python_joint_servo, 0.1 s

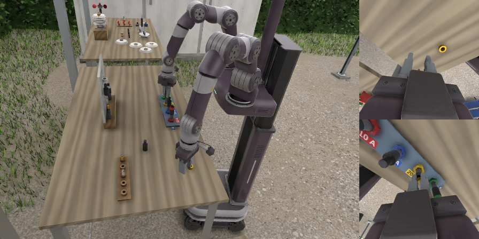R joints -12 18 52 88 -1 22 -55, 395 -117 88, -1 -1 -100, 92 -39 0, 10. L joints 47 27 38 97 0 18 -83, 301 445 82, 1 0 -100, -58 -82 -1, 32. Torso joints 814. Base. Camera 386 1118 815, -5 -81 -59, -100 1 8
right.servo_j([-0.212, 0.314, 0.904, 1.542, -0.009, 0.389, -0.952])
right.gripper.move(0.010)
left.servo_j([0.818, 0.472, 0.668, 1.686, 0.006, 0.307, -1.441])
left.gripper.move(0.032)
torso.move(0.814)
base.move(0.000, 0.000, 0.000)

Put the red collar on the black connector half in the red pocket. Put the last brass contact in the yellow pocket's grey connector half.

right.servo_j([-0.216, 0.332, 0.910, 1.531, -0.007, 0.374, -0.950])
right.gripper.move(0.000)
